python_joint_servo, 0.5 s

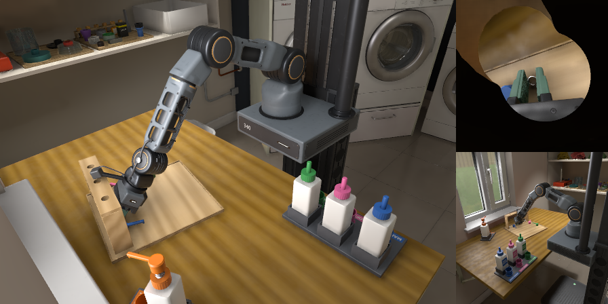R joints -1 61 82 -104 13 119, 702 -26 32, 64 -20 -74, -31 -95 0, 17. Torso joints 535. Base. Camera 849 693 647, -51 -66 -55, -77 64 -5
arm.servo_j([-0.023, 1.068, 1.427, -1.820, 0.226, 2.080])
arm.gripper.move(0.017)
torso.move(0.535)
base.move(0.000, 0.000, 0.000)

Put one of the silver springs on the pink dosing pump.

arm.servo_j([-0.039, 0.998, 1.521, -1.889, 0.242, 2.163])
arm.gripper.move(0.015)
